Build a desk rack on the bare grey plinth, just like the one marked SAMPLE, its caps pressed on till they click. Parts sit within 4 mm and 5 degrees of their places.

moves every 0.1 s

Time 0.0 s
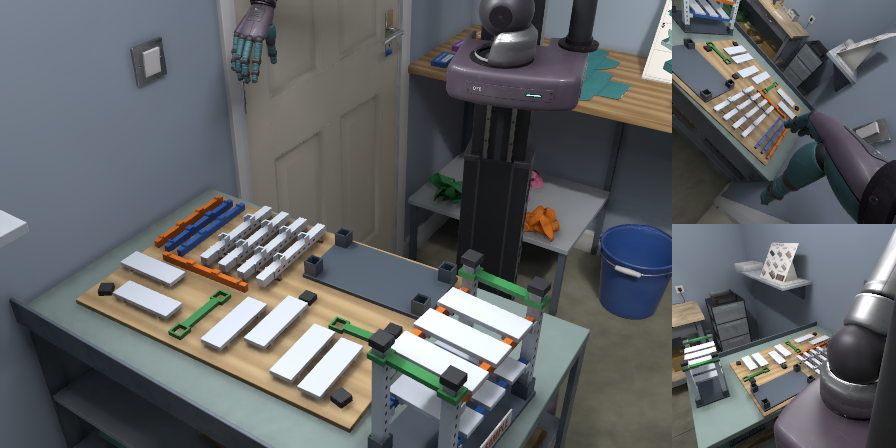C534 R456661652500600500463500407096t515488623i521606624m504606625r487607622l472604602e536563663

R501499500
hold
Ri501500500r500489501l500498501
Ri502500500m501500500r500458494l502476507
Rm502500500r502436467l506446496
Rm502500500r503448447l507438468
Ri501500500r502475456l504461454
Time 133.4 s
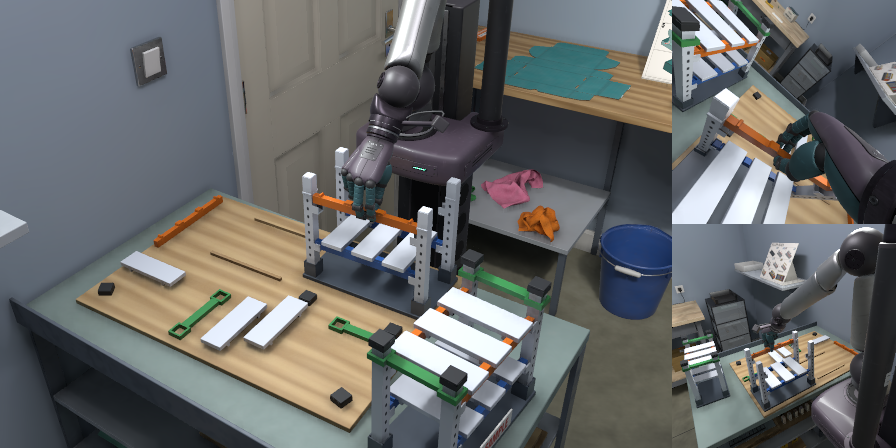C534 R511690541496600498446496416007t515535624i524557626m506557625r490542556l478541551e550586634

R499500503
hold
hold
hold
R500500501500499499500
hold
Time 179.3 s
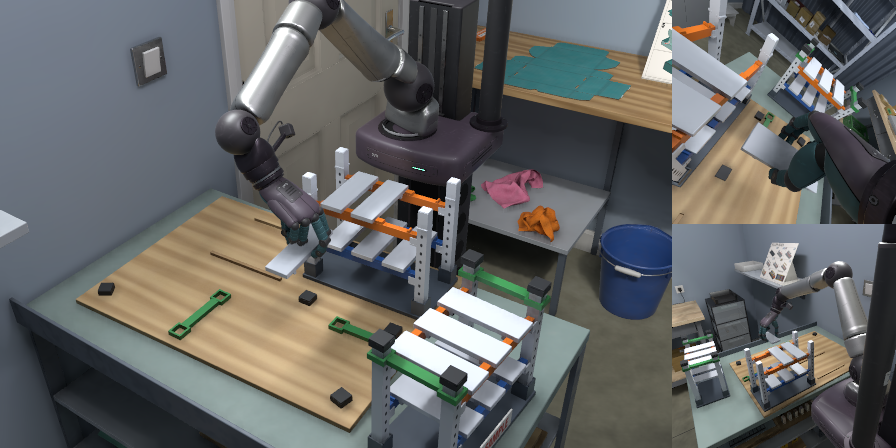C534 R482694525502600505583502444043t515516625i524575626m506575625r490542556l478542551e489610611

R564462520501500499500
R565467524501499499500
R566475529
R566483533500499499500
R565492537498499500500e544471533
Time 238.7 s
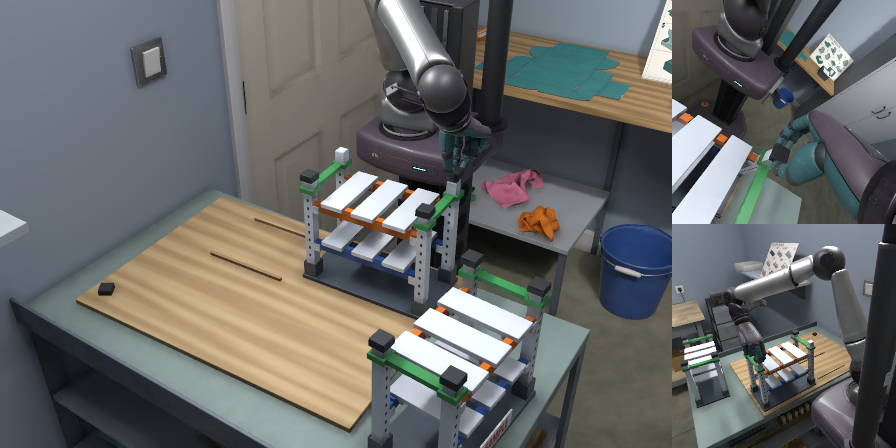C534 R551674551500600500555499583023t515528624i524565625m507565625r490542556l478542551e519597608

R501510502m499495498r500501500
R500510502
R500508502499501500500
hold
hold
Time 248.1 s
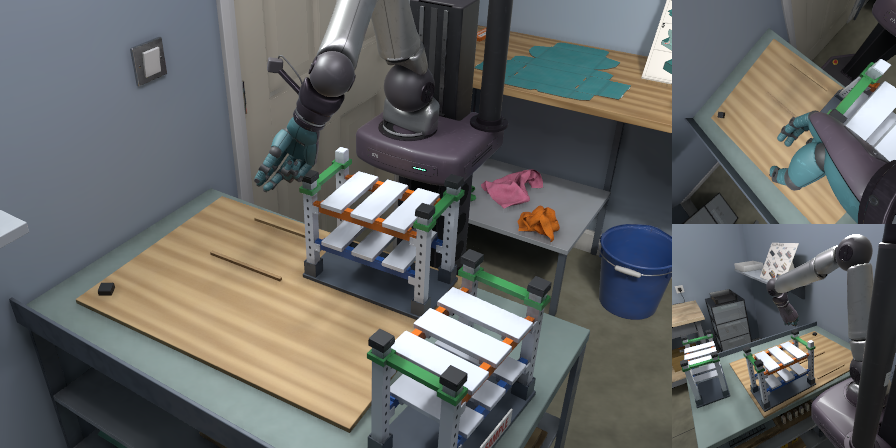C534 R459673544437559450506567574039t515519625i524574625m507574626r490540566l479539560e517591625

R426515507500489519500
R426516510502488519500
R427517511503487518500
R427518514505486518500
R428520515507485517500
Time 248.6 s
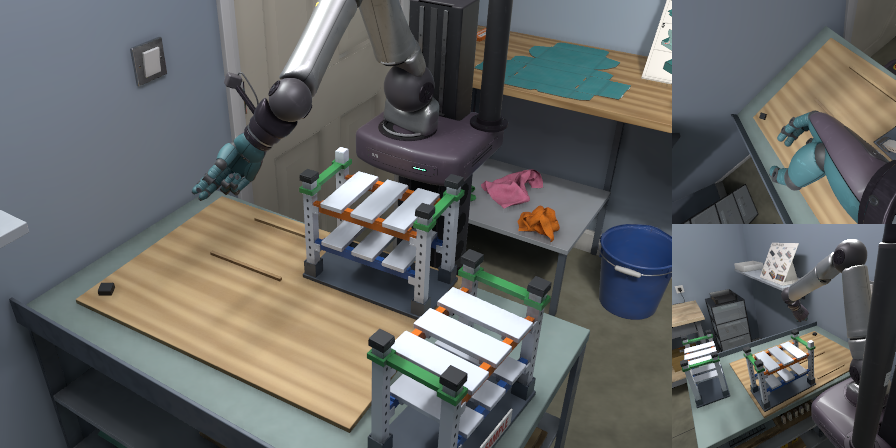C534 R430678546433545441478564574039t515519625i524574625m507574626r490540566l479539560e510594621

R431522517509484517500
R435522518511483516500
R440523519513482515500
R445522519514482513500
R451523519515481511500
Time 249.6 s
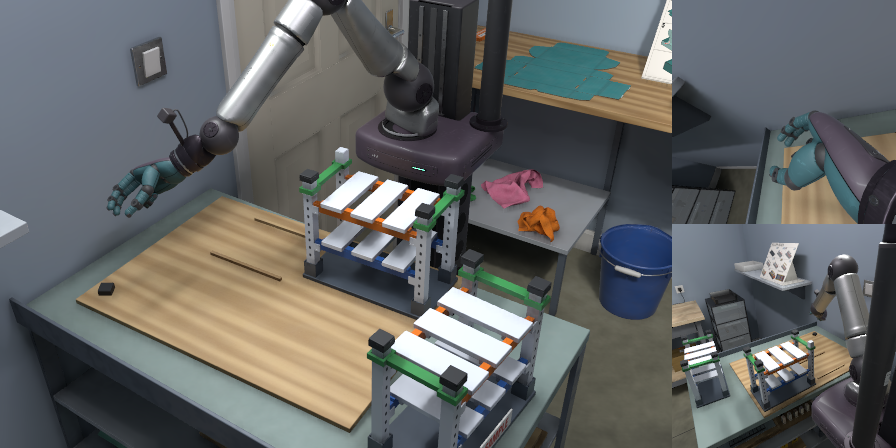C534 R390695558451549428428523565039t515519625i524574625m507574626r490540566l479539560e492607614

R475520510519482504500
R479520508520483503500e486516491
R482520506520483502500e491517484
R484520504520484501500e495518478
R486520503521484500500
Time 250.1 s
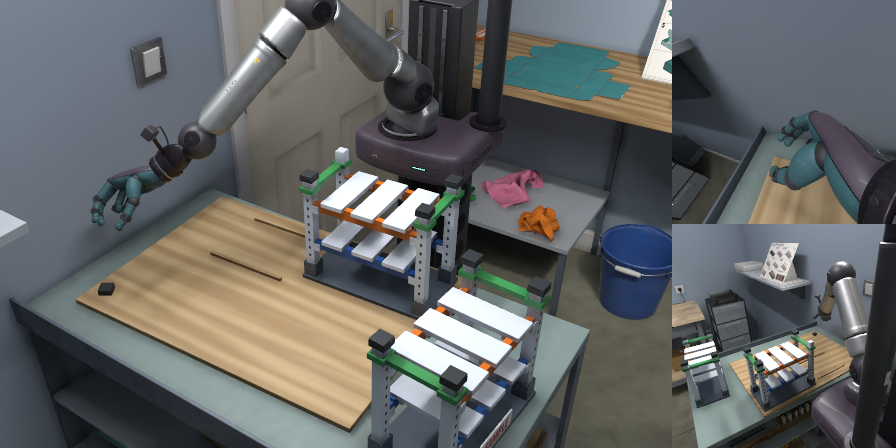C534 R382704560465565433413505550039t515519625i524574625m507574626r490540566l479539560e486613611

R486519502521484499500
R488519499521484498500
R490520497522485497500
R492520493522487496500
R494520490523488495500
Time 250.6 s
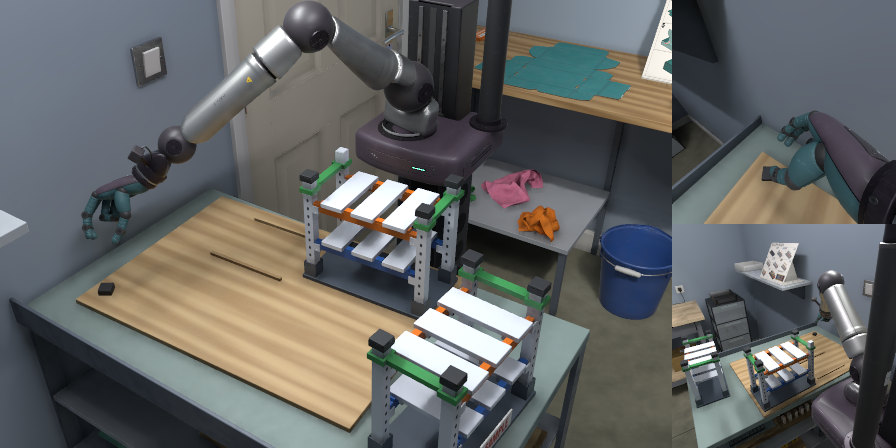C534 R377712561478581446406496533039t515519625i524574625m507574626r490540566l479539560e485622600

R495519487523488494500
R496519486523488494500
R496520486523488494500
R496520487522489494500
R496519488521490494500
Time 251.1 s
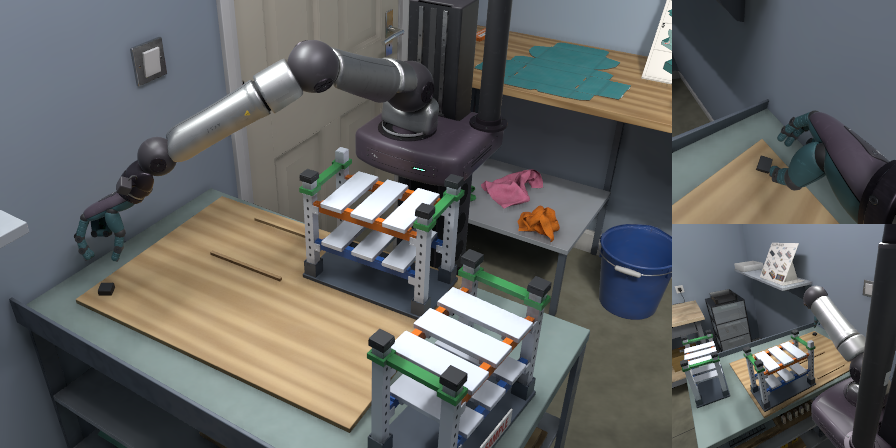C534 R376720557492595471401496515039t515519625i524574625m507574626r490540566l479539560e486637587

R497517489518491495500
R498513492514493496500
R499509494510495498500e496524493
Re498518493
hold
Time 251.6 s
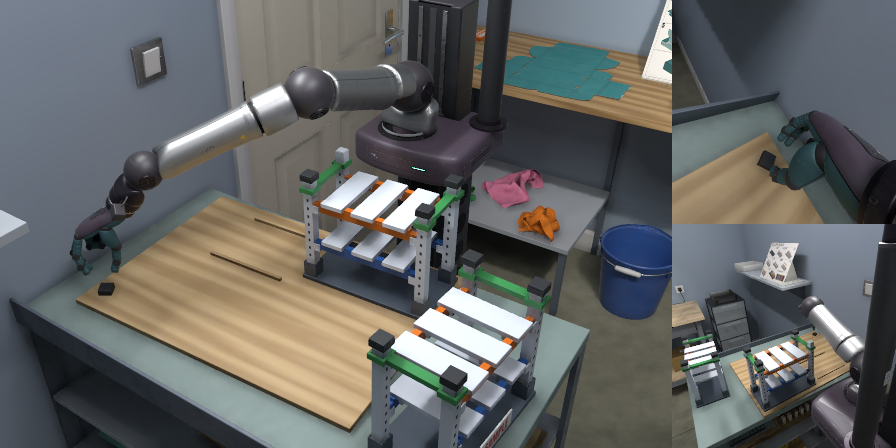C534 R375726554499600491400500505039t515519625i524574625m507574626r490540566l479539560e484648583

R501501499501499499500
hold
hold
R501499501500500500500
R501499501
hold
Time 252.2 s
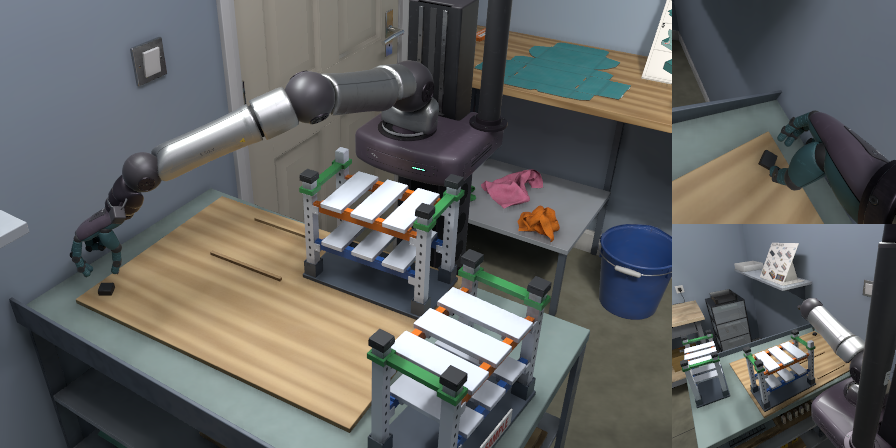C534 R375727553500600493400500504039t515519625i524574625m507574626r490540566l479539560e484649583

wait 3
R501499501
hold
hold
R501507500
R501515500
R501523501
R501525501
R501524501
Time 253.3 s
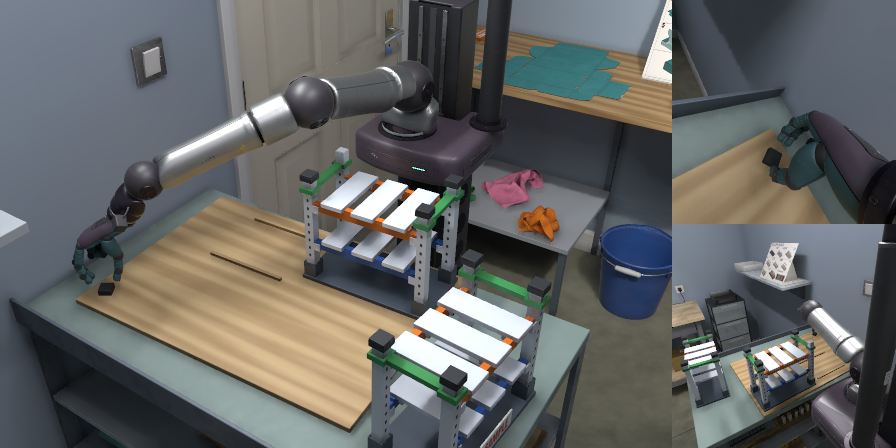C534 R375732553500600493400500504039t515519625i524574625m507574626r490540566l479539560e484652582

R501521501
R501514501
hold
hold
Rt500506500i500495500m500494500
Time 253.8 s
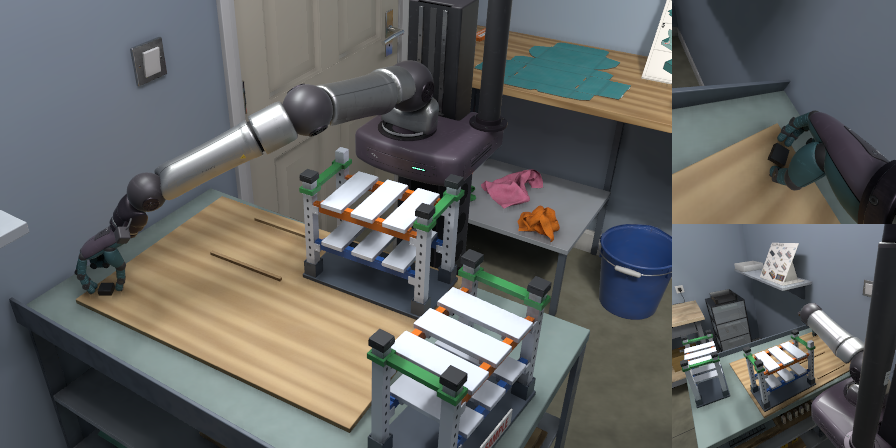C534 R375738553500600493400500504039t515519625i524574625m507574626r490540566l479539560e483655582

hold
Ri500495500m499494499
Rt500505500i500495500m499493499
Rt500505500i500495500
Rt500505500i500495500m500495500
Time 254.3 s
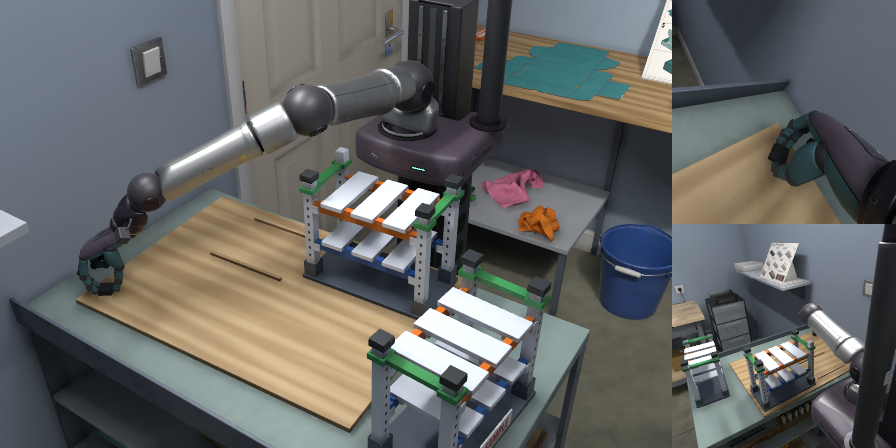C534 R375738553500600493400500504025t515526625i524567626m506567625r490540566l479539560e483655582

Rt500502499i499499499m500499499
Rt501507498i499497499m500497499r500500499l500500499
Rt501512497i499495499m500495498r500500497l500500497
Rt501514496i499494498m500494498l501500497
R501498501i499493498m500493498r500500497
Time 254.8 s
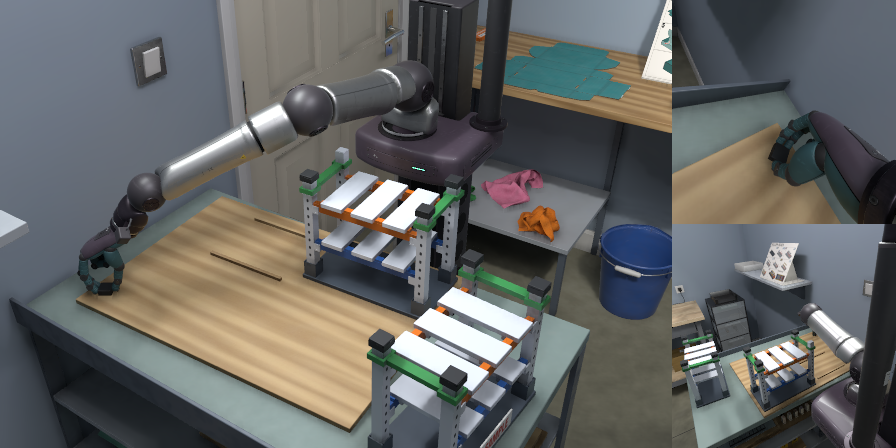C534 R375738553500600493400500504023t515528624i524566626m506566625r490540564l479539558e483655582

R501491501i499493498r500500497l501501497
R502481502499500501500
R508468507498500504500r500500497
R516459514497501507500r500500497l500500498
R529455525496502512500
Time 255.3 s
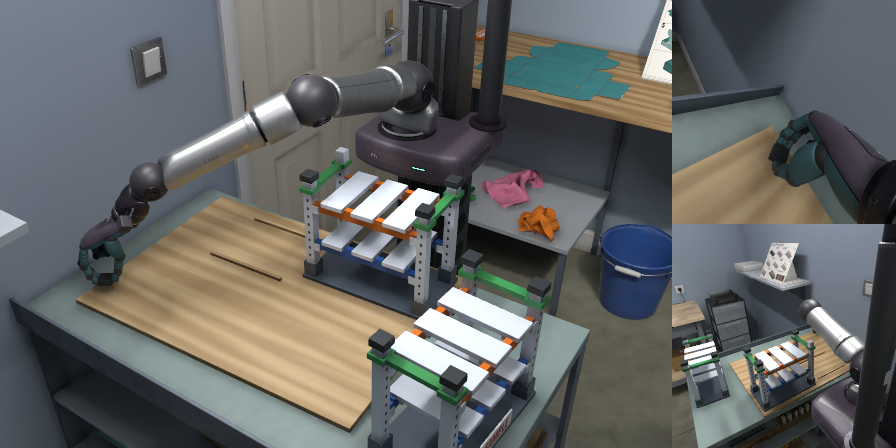C534 R376731555497600491400497504023t515528624i524566625m506566625r490540560l479540554e486648581

R541457534494503516500t501513497r500501497l500500498
R551459539494504519500
R556461540495505520500
R560462537496507519500r499501499l500501499
R560462534497508517500
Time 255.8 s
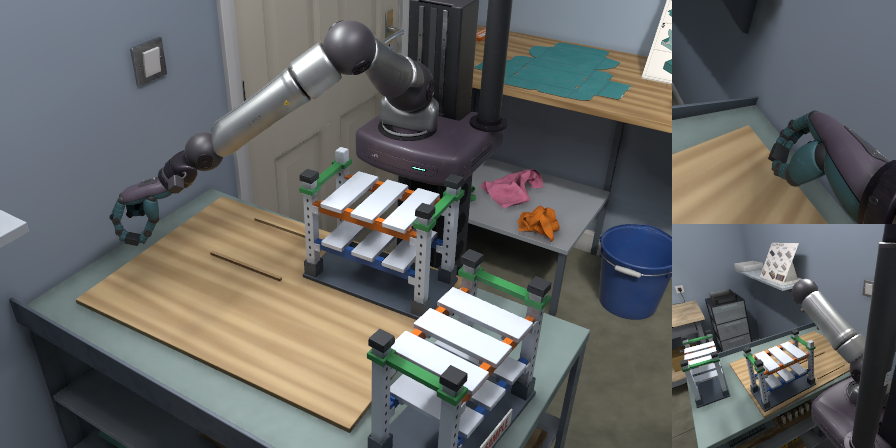C534 R393714567473595484404474510023t515528624i524566625m506566625r490541557l479540552e506623583

R561461530498509515500
R562461526499510513500r500501499l500501499
R563461522501510510500
R564461519501511507500
R564462515502510503500
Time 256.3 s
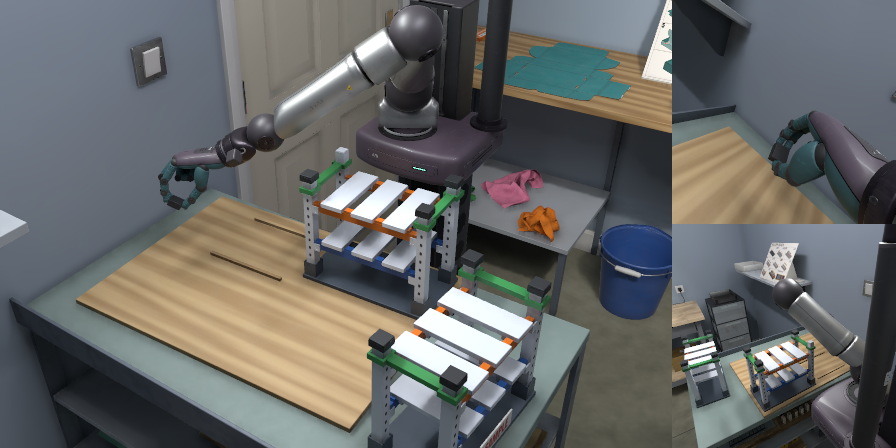C534 R413701576457589487411460521023t515528624i524566625m506566625r490542556l478542551e538618578

R566463512502510500500e604548483
R567464509502509497500
R569467507503509494500
R569470507502509491500e579544510
R570474506502509488500e569538516
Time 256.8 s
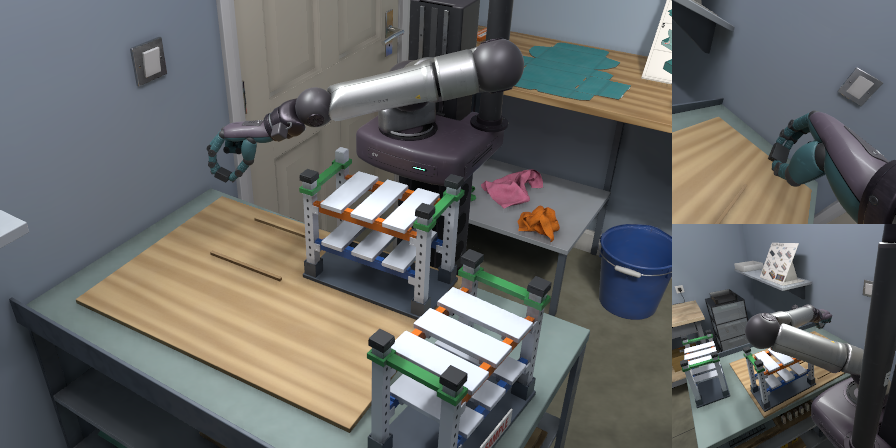C534 R442687582459591496413462531023t515528624i524566625m506566625r490542556l478542551e574634576

R571476505501509486500
R572479505500509485500
R572480505499509484500
R572482506498510484500
R572483506497511484500
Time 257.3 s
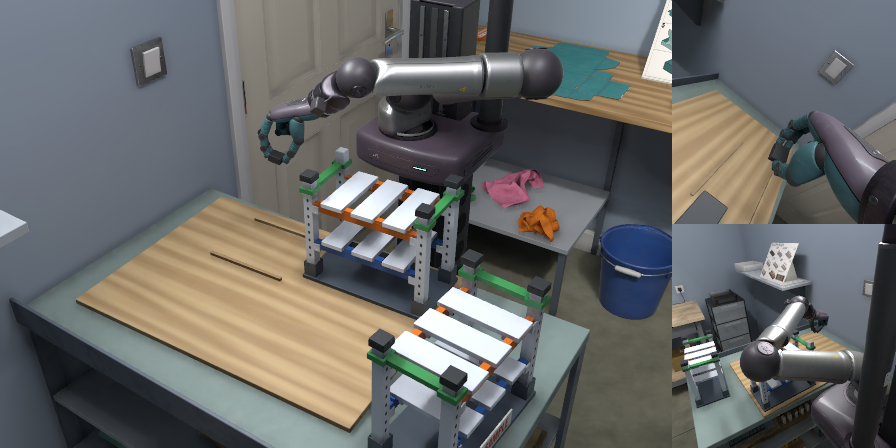C534 R466680584474597499411476540023t515528624i524566625m506566625r490542556l478542551e595642586

R572484506496511485500
R566486505495511486500
R558487505495509488500
R545490504497508490500
R532492503498505493500
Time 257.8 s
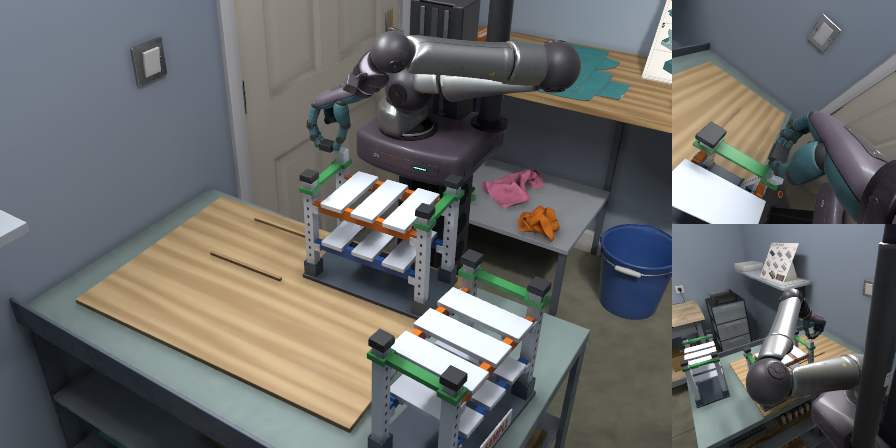C534 R492675586491600495415495552023t515528624i524566625m506566625r490542556l478542551e606643598

R519495502
R510497501499502497500
hold
hold
hold
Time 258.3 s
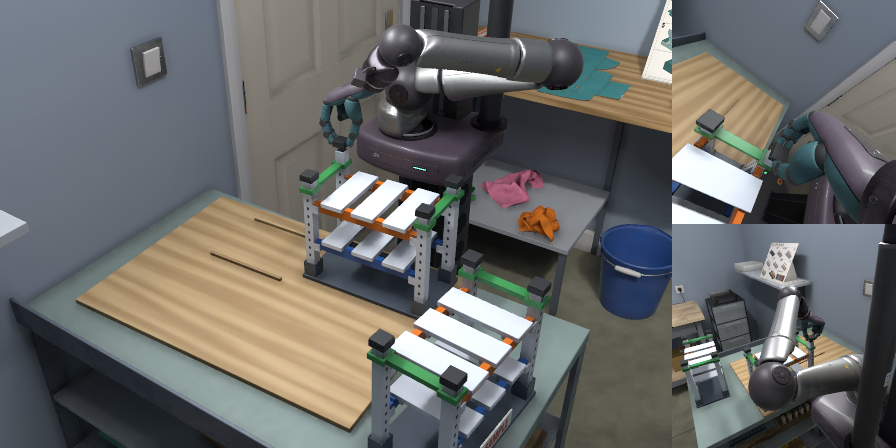C534 R499674586496600494417500555023t515528624i524566625m506566625r490542556l478542551e608643601

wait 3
R499500501
hold
hold
R499504502
R499508502
R500511502i500494499m499493497r500501500
R500511502
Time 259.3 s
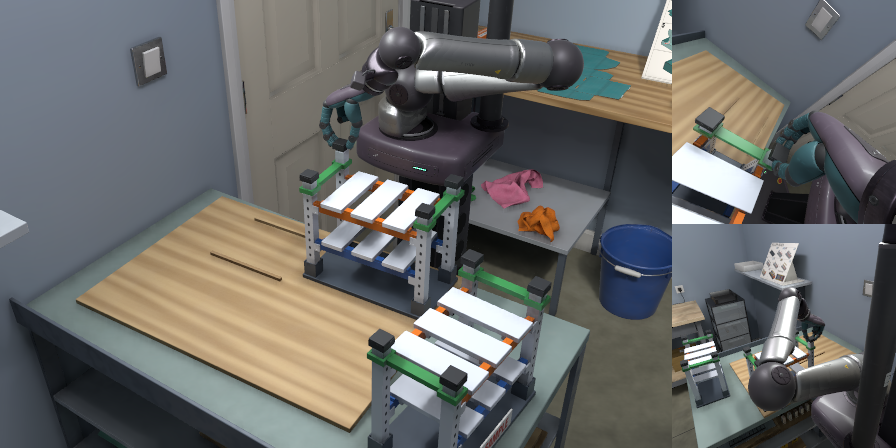C534 R499676586497600494417500555023t515528624i524566625m506566625r490542556l478542551e608644600

R500508501
hold
hold
hold
hold
R499504502t502517496i499492498m500492497
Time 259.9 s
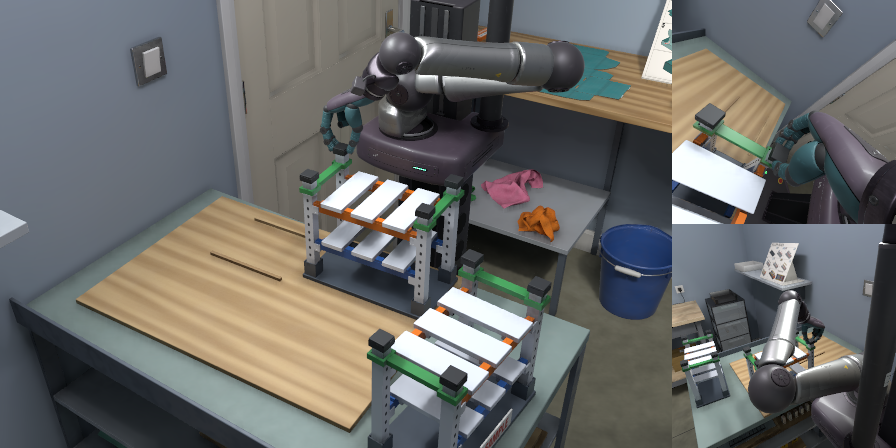C534 R499678586497600494417500555023t515528624i524566626m506565625r490543556l478542551e609645601

R499507502t503528490i498487496m500486494r500500501l500500501
R499511502t504536484i497482494m500482492e503509498
R500511501t504536484e502509498
R500510501t504537484i497481494m499481492r499500499e502508498
Rt504536484l500500499e501505499
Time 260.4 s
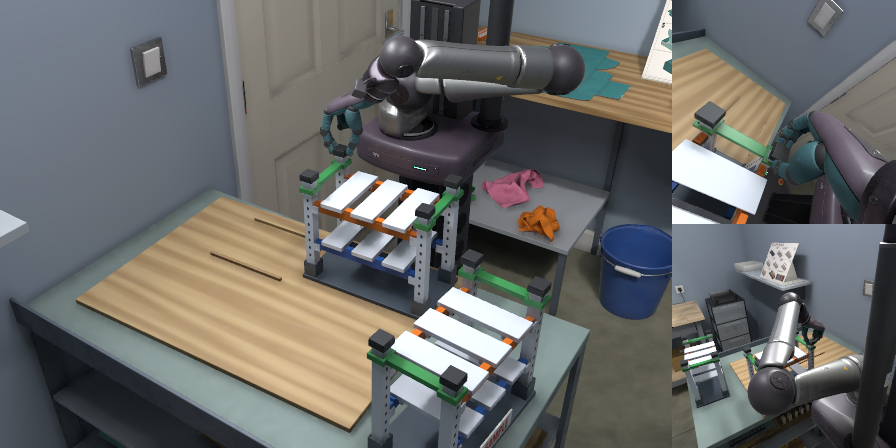C534 R499679586496600494417500555021t515529624i524565625m507565624r490543557l478542552e609646600

R499505501t504537483i497481493m498482492
R499501501
R499498501
R499496501
R500496501
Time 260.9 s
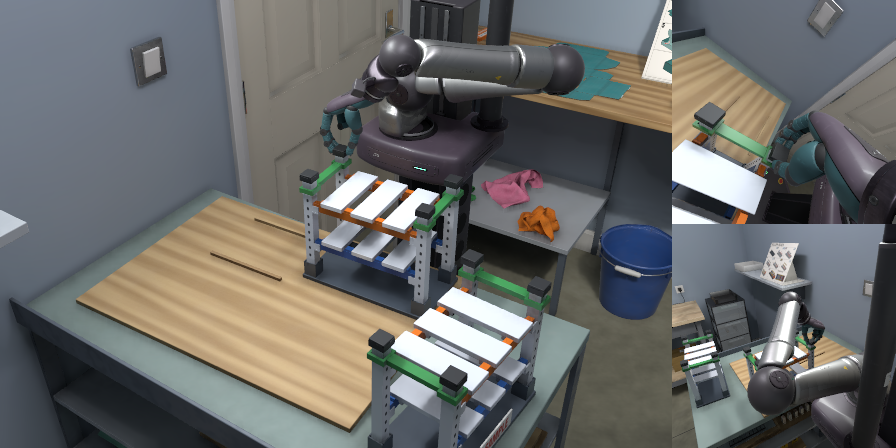C534 R499679586496600494417500555021t515529624i524565625m507565625r489543556l478542551e609646600

R500496501
hold
hold
hold
hold
R499500501
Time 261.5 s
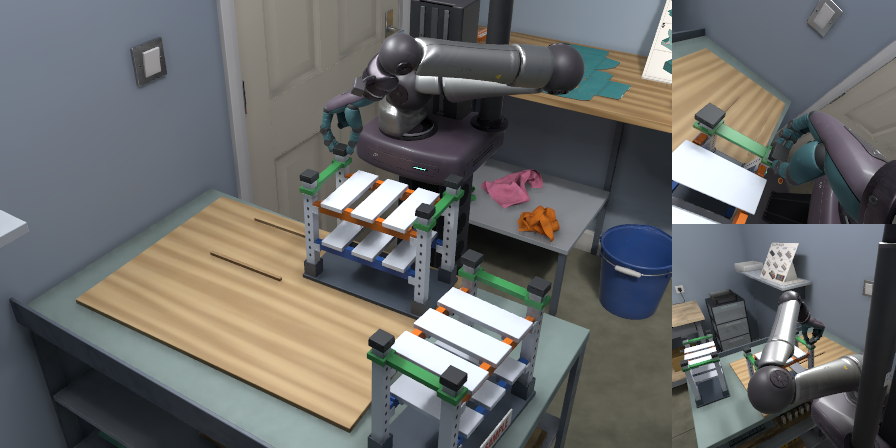C534 R499678586497600494417500555021t515529624i524565625m507565625r489543556l478542551e609646600

R499502501t503529489i497486496m499486495
Rt501510498i499495499m500495499
Rt500499500i500501500m500501500
R500500502t500497500i501503500m500503500
Rt500496499i500505499m500505499
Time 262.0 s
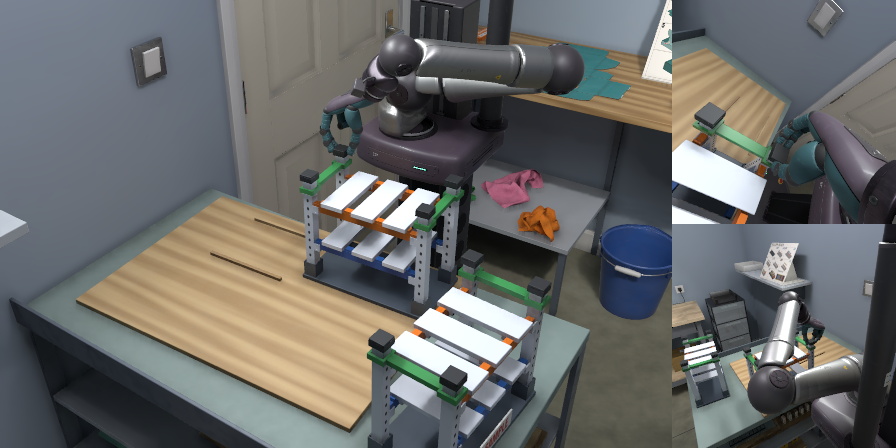C534 R499679586497600494417500555025t515526625i524567626m507567625r489543556l478542551e609646600

Rt500491499i500509499m500510499r500498504l501499504
Rt500493500i499506500m500506500r500499504l501499503
Rt501496500r501498507l501498506
R499499501l500500503
R500491502t500501500r500500504l500500503
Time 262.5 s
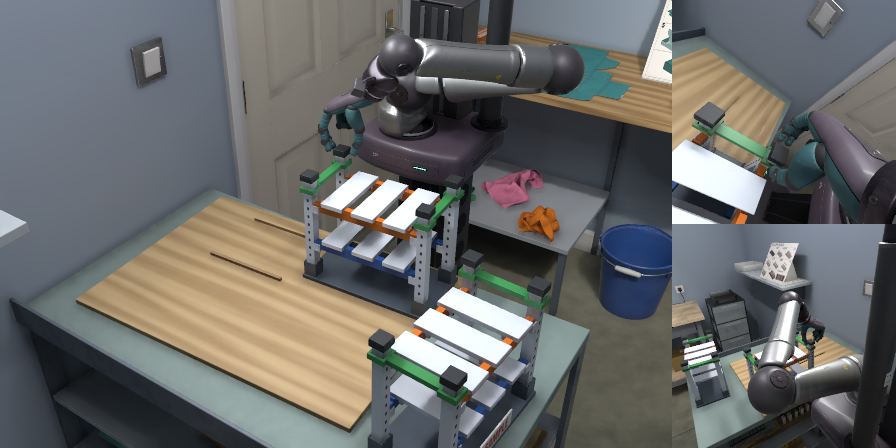C534 R499679586497600494417500555040t515519624i524574625m507574625r490540563l478540556e609646600

R500480503t500494500i500506500m500506500r500500502l500500502
R502464505t500484500i500517500m500517500r500500502
R504451508
R506444511r500500501l501500501
R507445513t500496500r500500501
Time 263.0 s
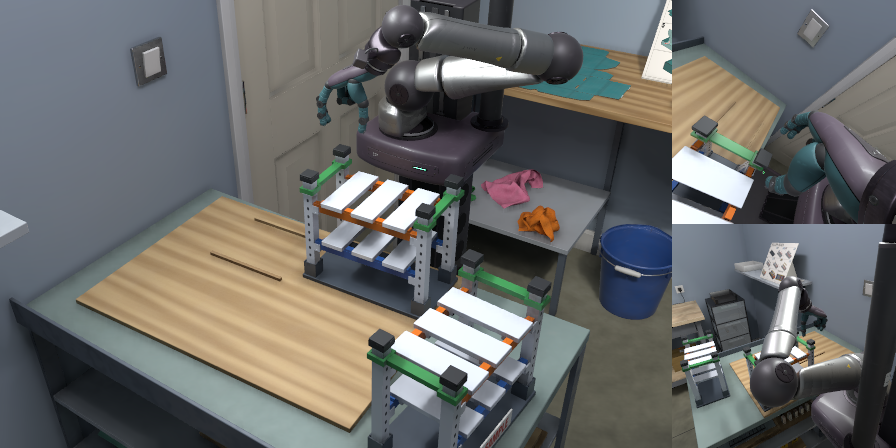C534 R500666588497600494417500555071t515504624i524590626m507590625r490541565l478540558e608641602

R506454512e495493498
R505466509l500499501e495504490
R503480506
R501490503
hold
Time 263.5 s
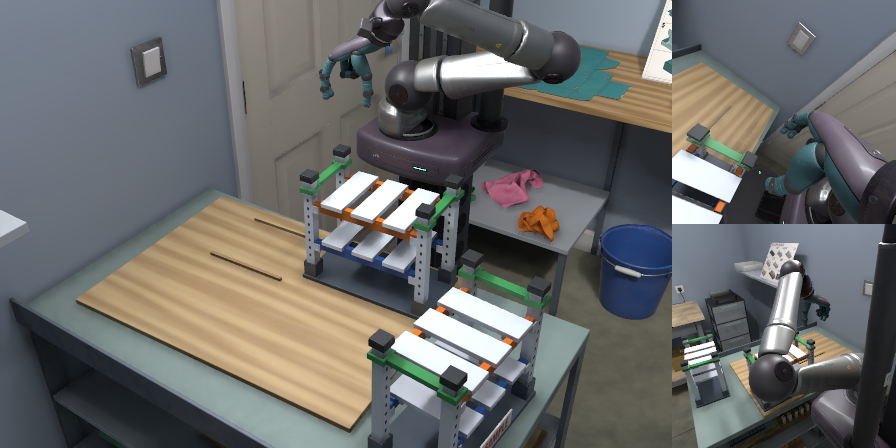C534 R502653591497600494417500555073t515503624i524591625m507591625r490540566l479539560e606640600

hold
hold
hold
hold
hold
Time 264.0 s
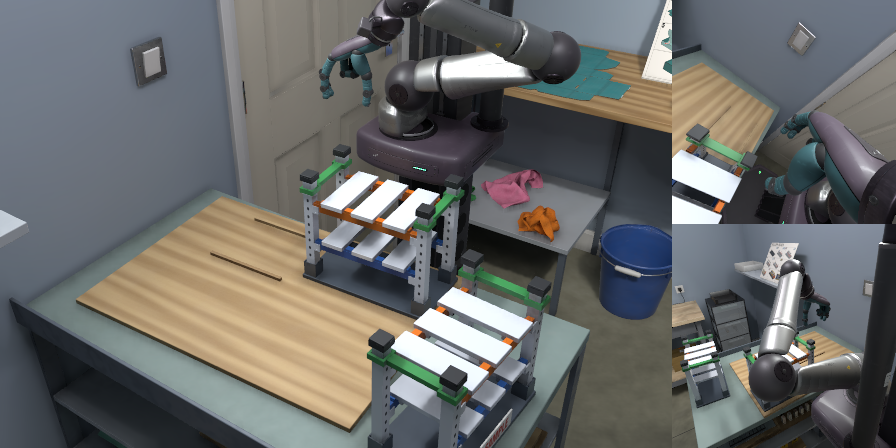C534 R502653591497600494417500555073t515503624i524591625m507591625r490540566l479539560e606640600

hold
hold
hold
hold
hold
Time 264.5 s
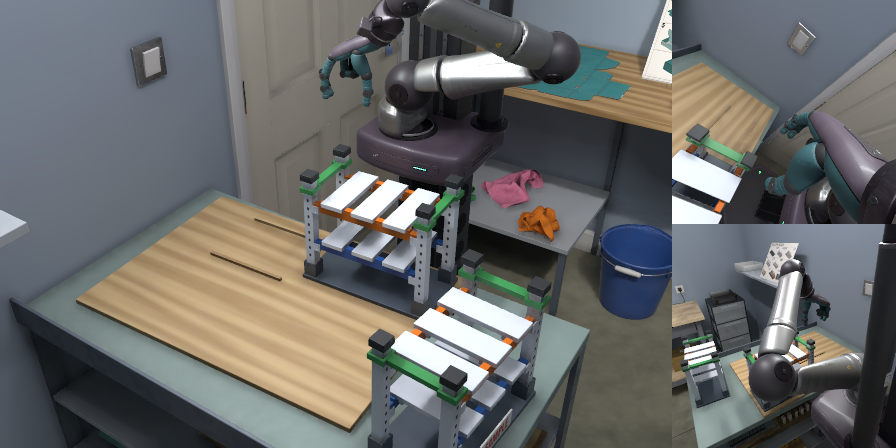C534 R502653591497600494417500555073t515503624i524591625m507591625r490540566l479539560e606640600

done
